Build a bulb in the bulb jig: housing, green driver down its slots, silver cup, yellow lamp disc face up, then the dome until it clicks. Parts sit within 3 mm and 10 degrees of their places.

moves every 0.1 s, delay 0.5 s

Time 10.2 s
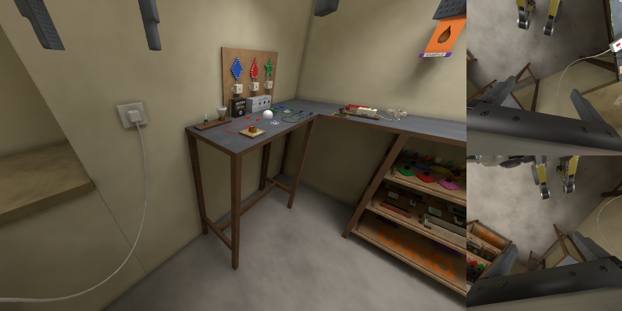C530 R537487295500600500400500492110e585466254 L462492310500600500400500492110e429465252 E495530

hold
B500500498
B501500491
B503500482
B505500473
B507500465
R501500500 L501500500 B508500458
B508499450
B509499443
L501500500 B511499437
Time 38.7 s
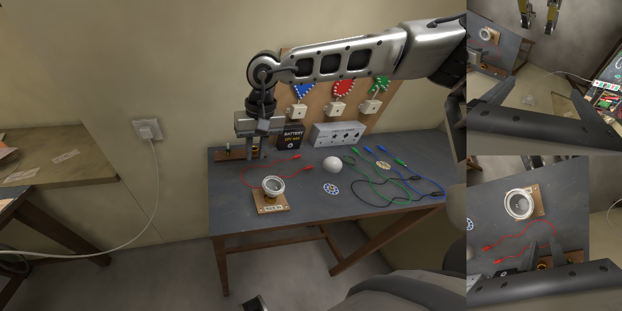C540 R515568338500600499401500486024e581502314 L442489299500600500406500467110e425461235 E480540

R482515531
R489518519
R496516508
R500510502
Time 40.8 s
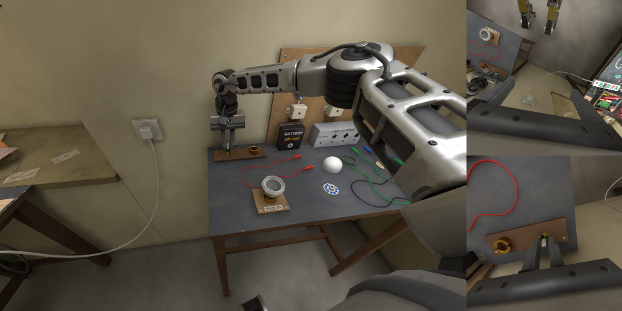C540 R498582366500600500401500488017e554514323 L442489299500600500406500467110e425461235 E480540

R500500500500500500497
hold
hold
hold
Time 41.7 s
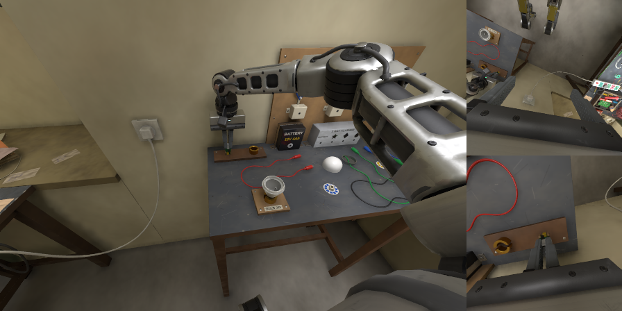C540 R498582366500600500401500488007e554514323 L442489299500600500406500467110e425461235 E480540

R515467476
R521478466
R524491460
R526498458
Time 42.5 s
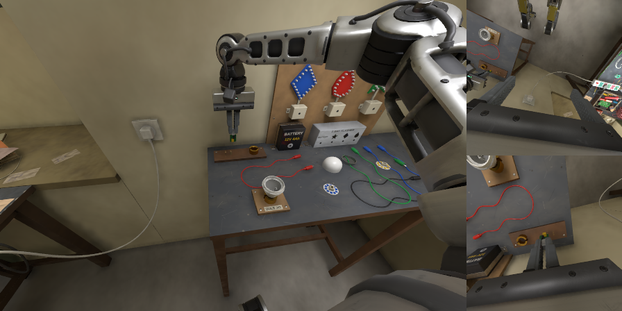C540 R504562356500600501401500488007e565502318 L442489299500600500406500467110e425461235 E480540

R526502458e532505482
R523508463e527508485
R518514470e521510489
R510517483499499500500e512509495
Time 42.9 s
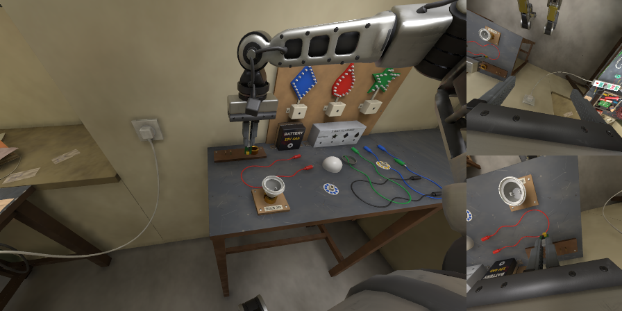C540 R515561338500600501401500488007e582499312 L442489299500600500406500467110e425461235 E480540

R504516493
R501509499
R500503500
hold
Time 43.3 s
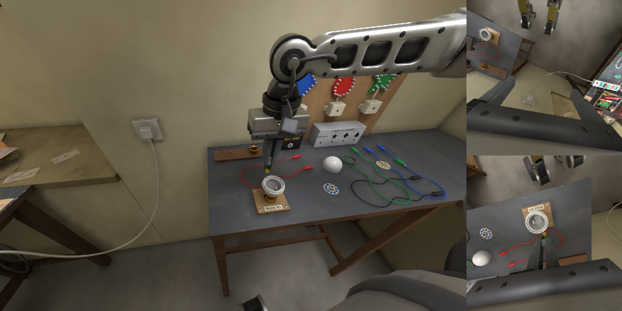C540 R526563318500600501401500488007e598503303 L442489299500600500406500467110e425461235 E480540

hold
hold
hold
hold
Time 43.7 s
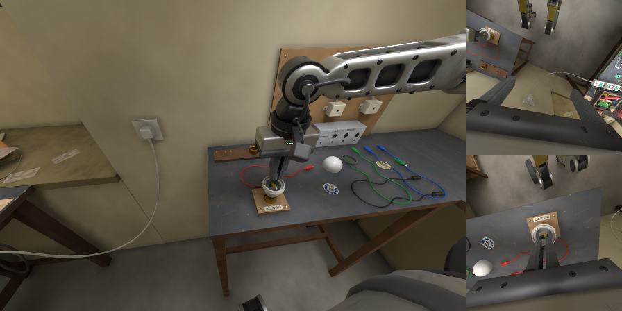C540 R528568315500600500401500487007e599504303 L442489299500600500406500467110e425461235 E480540

R500501500
R500503500500501500500
R500505500
R500506500
R500505500
R500505500
R500505500
R500505500
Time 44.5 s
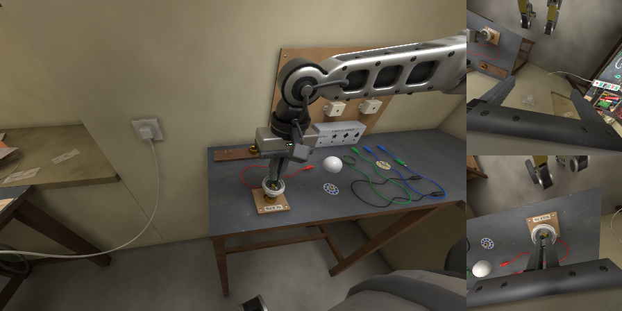C540 R528569315500600500401500487007e599505304 L442488299500600500406500467110e425461235 E480540

R500505500
R500505500
R500505500
R500505500
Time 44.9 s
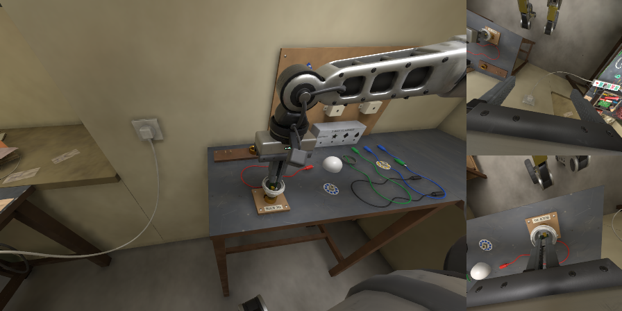C540 R528571315500600500401500488007e598505304 L442488299500600500406500467110e425461235 E480540

R500504500
hold
R500501500
hold
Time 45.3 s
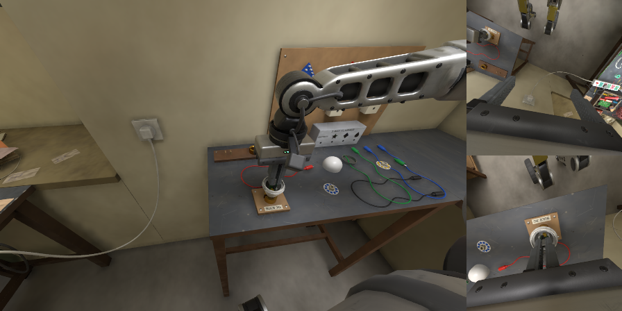C540 R528574315500600500401500488007e598506305 L442488299500600500406500467110e425461235 E480540

hold
R500500500500500500509
hold
hold
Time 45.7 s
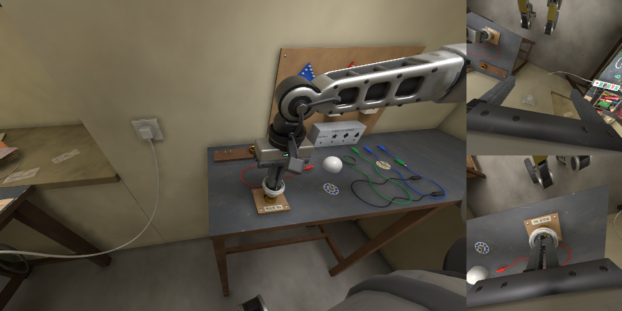C540 R528575315500600500401500488007e598507305 L442488299500600500406500467110e425461235 E480540

hold
hold
hold
hold
hold
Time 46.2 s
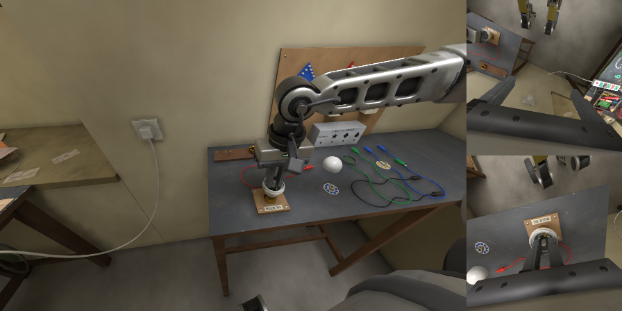C540 R528575315500600500401500488016e598507305 L442488299500600500406500467110e425461235 E480540

R500490500
R503482501
R514481508500502500500
R528486515500504500540e522506482
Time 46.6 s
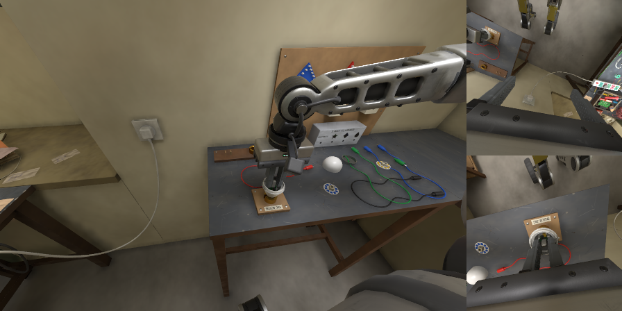C540 R528575315500600500401500488016e598507305 L442488299500600500406500467110e425461235 E480540

R539492521500506500540
R546497524500507499535
R548500525500507499500
R548501525500507500500
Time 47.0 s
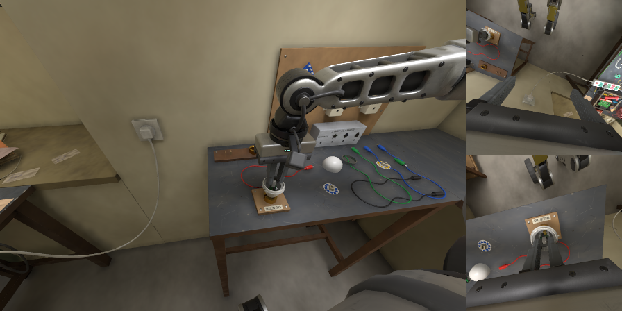C540 R529570316500600500401500488016e601507302 L442489299500600500406500467110e425461235 E480540

R549501526500507500500
R549500526500507499500
R548500526501507499500
R548500526501507499500
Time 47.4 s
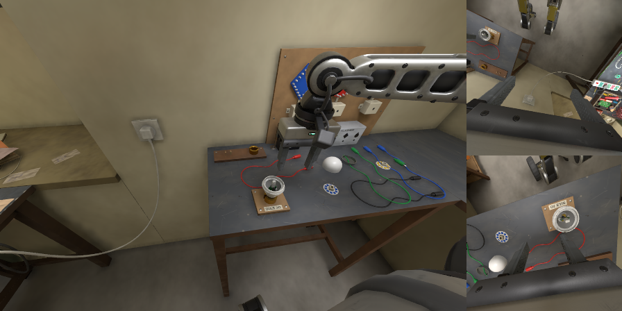C540 R544567324500600500400500496062e610512295 L442489299500600500406500467110e425461235 E480540

R549500526500507499500
R549500526500507499500
R548500526501508499500
R548502526501508499500
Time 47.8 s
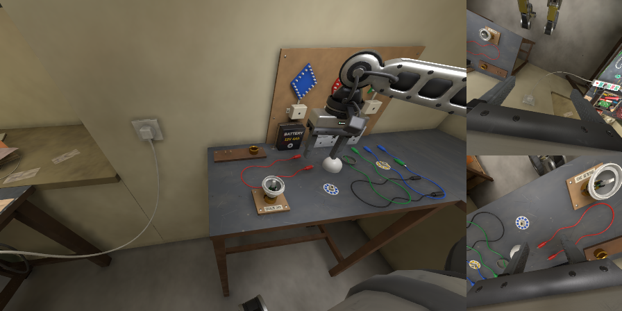C540 R565567334499600499400499506062e618522286 L442489299500600500406500467110e425461234 E480540

R545509525500507499500
R540518523500506499500
R527531516501504499500
R512539508
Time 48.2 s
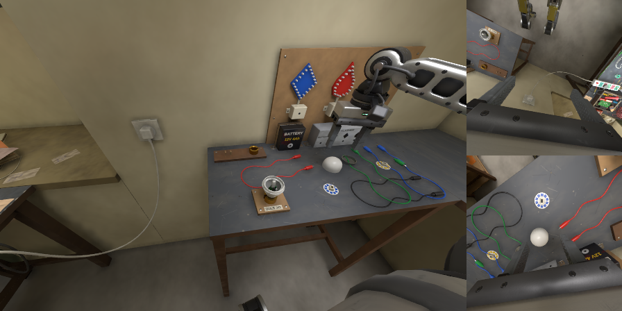C540 R589567347499600500402499518062e620525282 L442489299500600500406500467110e425461234 E480540

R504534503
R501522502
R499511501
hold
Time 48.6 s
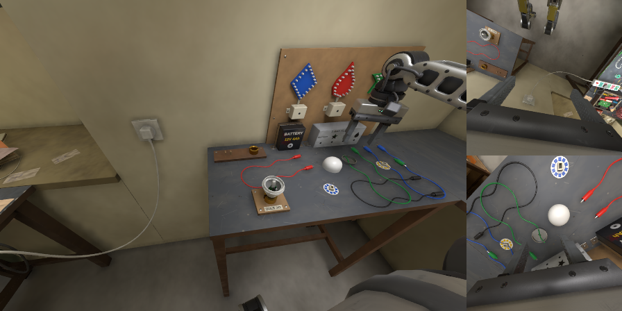C540 R608573356499600499404500528062e618525285 L442489299500600500406500467110e425461234 E480540

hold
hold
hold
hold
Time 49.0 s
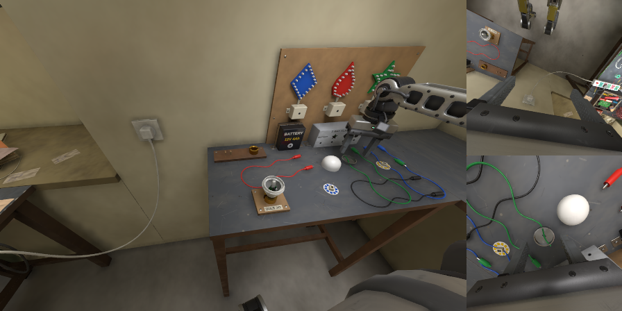C540 R610586357500600500404500529062e618526286 L442489299500600500406500467110e425461234 E480540

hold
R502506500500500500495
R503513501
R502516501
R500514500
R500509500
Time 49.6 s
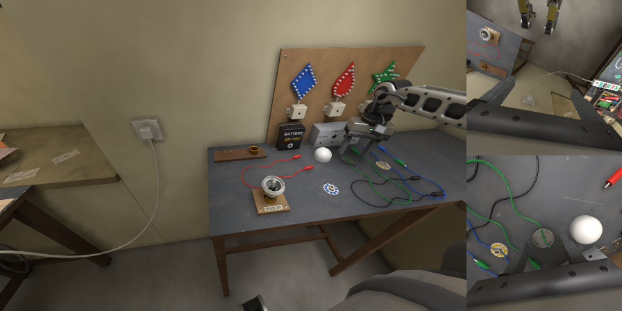C540 R609586357500600500404500529062e618526286 L442489299500600500406500467110e425461234 E480540

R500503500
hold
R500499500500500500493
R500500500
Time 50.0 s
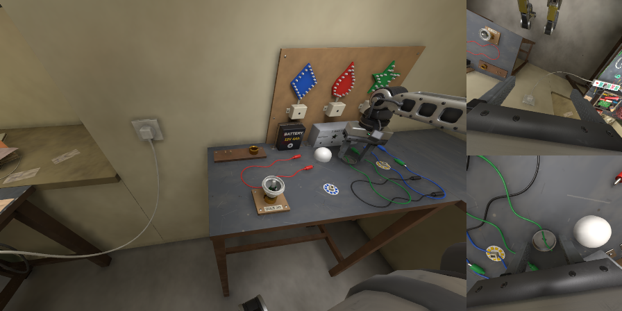C540 R610592357500600500404500529057e618526286 L442489299500600500406500467110e425461234 E480540

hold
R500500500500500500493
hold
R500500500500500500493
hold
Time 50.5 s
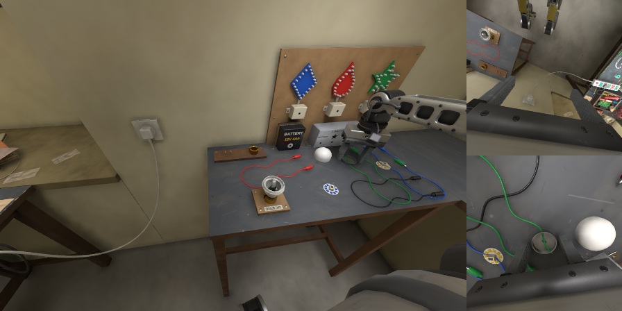C540 R610593357500600500404500529050e618526287 L442489299500600500406500467110e425461234 E480540

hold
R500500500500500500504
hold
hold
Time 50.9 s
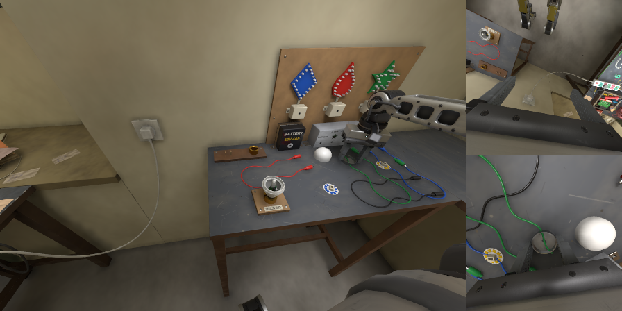C540 R610593357500600500404500529047e618526287 L442489299500600500406500467110e425461234 E480540

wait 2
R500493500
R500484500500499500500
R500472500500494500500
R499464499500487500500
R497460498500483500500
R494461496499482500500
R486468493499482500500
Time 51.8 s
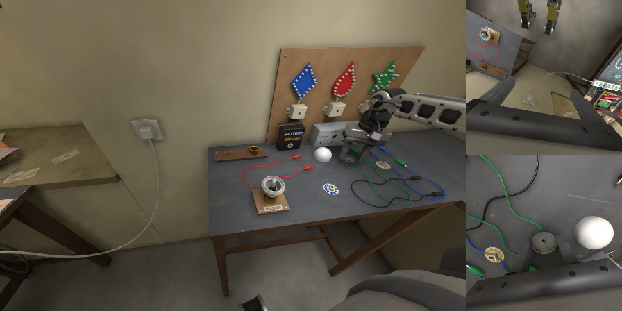C540 R610591357500600500404500529047e618526286 L442489299500600500406500467110e425461234 E480540

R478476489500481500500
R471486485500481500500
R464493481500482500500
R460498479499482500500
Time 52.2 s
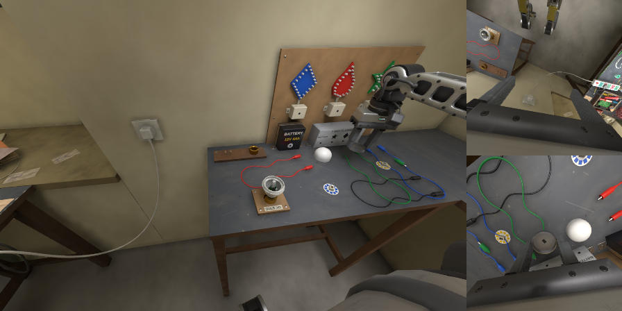C540 R609573357500600500400500506047e618525285 L442489299500600500406500467110e425461235 E480540

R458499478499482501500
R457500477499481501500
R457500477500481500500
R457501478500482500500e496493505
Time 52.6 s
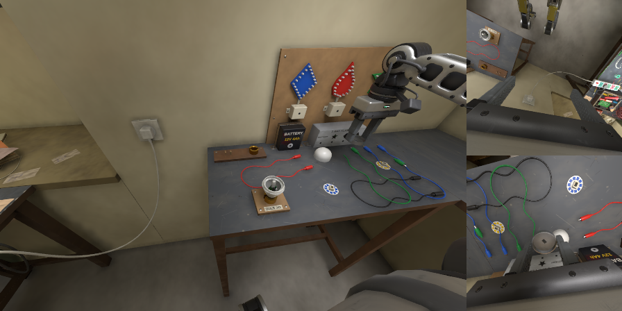C540 R596566350501600501403501477047e619525283 L442489299500600500406500467110e425461235 E480540

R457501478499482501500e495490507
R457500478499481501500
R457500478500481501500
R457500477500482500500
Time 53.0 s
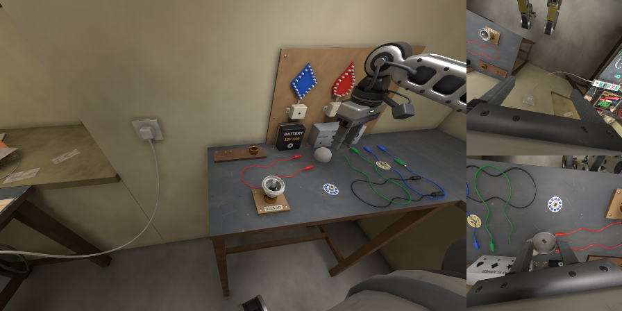C540 R578565341501600500413501451047e619525284 L442489299500600500406500467110e425461235 E480540

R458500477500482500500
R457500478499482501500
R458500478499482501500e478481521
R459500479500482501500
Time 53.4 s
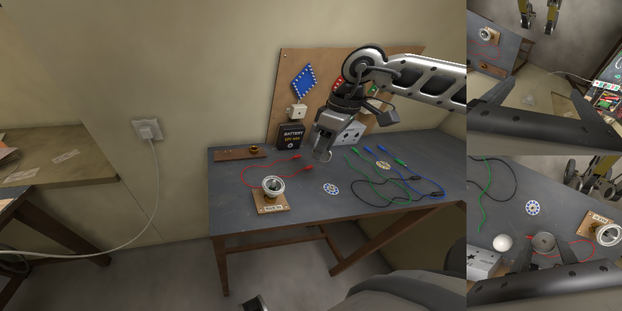C540 R559565331500600500430500428047e616520288 L442489299500600500406500467110e425461234 E480540

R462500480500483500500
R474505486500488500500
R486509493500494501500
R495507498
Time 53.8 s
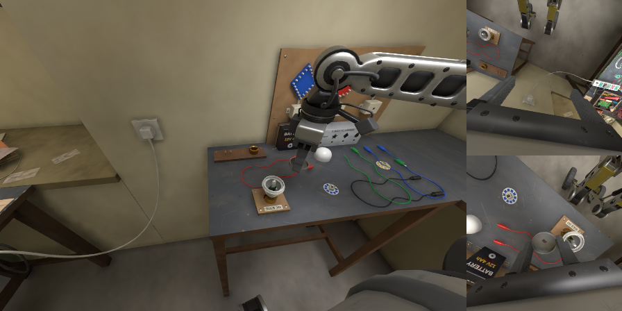C540 R540565322500600500452500412047e608513297 L442489299500600500406500467110e425461235 E480540

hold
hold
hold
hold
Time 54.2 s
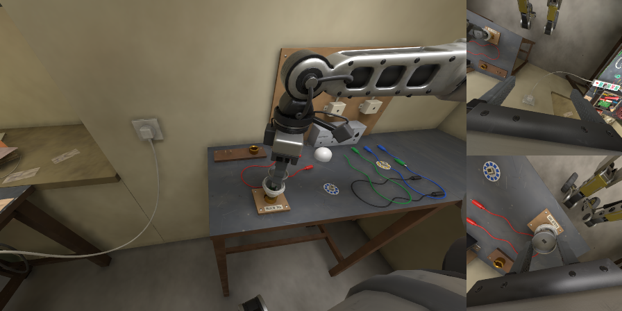C540 R529567315500600500469500405047e600509304 L442488299500600500406500467110e425461235 E480540

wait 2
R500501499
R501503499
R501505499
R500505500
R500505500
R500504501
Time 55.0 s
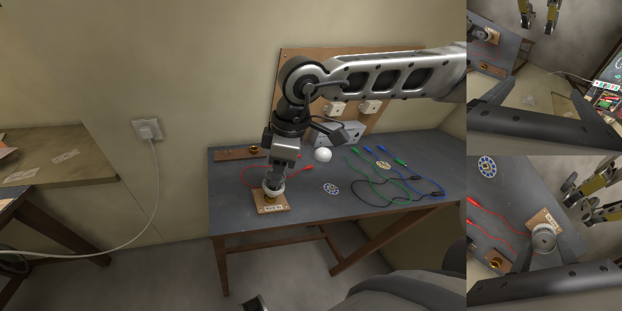C540 R528568315500600500469500405047e599509305 L442488299500600500406500467110e425461235 E480540

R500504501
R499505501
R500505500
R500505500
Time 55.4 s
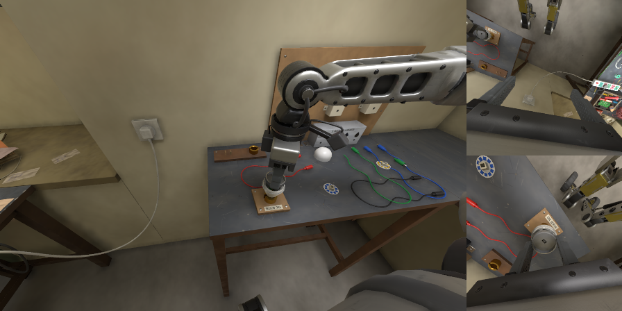C540 R528570315500600500469500405047e600510305 L442488299500600500406500467110e425461235 E480540

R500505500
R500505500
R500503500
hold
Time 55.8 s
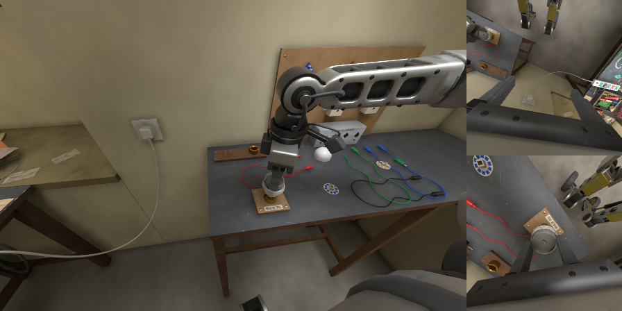C540 R528572315500600500469500405047e599511305 L442488299500600500406500467110e425461235 E480540

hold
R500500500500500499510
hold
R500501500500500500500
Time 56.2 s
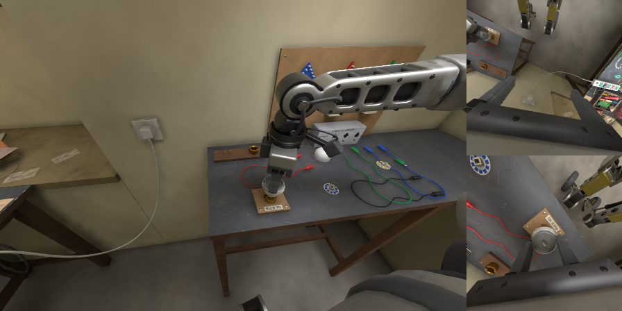C540 R528574315500600500469500405047e599511306 L442488299500600500406500467110e425461235 E480540

hold
R500500500
hold
hold
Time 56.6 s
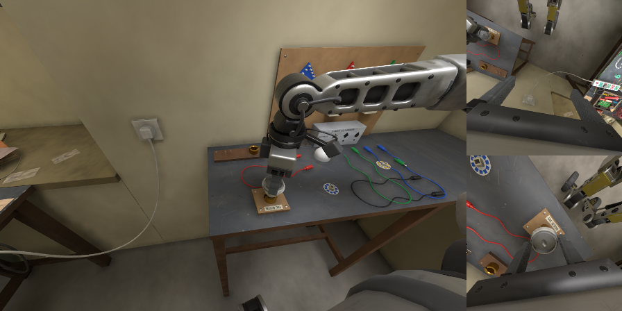C540 R528574315501600500469500405057e599511306 L442488299500600500406500467110e425461235 E480540

R500492500e500493498
R502485501500501500500
R512483504500506500500
R524486508500511500471
R533492511500515500500
R538498513500518500500
